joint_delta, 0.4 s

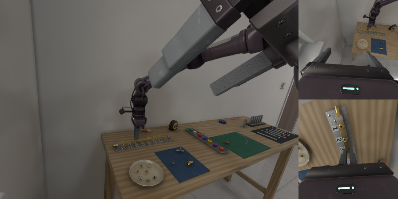R joints 56 61 -91 54 -55 4 -97, 438 -540 44, 0 0 -100, 3 -100 0, 7. L joints 64 40 -54 114 -67 -10 -102, 495 -24 414, 30 -68 -67, -94 -32 -9, 110. Torso joints 901. Camera 601 123 425, -30 -93 -23, -95 28 11

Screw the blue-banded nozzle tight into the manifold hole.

R433492628480462448959493
